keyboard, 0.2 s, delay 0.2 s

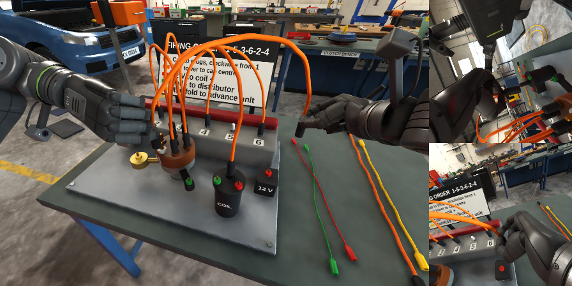R 192 216 340, -62 62 48, 62 1 79, 0, tips 18 37 106, 19 54 108, 7 45 62, -10 44 56, -22 42 50. L -101 186 268, 79 44 43, -48 0 88, 0, tips 18 -37 107, 19 -53 109, 6 -46 62, -10 -43 56, -22 -42 51. Base. Head 0 30. Camera 449, 0 64 77, 100 0 0

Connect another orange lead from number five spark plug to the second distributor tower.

R> a1 L> a1 B 14 41 -1.9
